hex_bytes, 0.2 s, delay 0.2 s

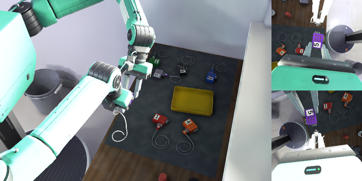R -85 739 594, 11 97 23, 89 0 -45, 10. L -52 756 680, -21 88 -42, -89 0 45, 34. Camera 941, -3 74 67, 100 4 0

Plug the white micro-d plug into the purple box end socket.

80E7E887A8068197E4FFF801800800800800800FFF
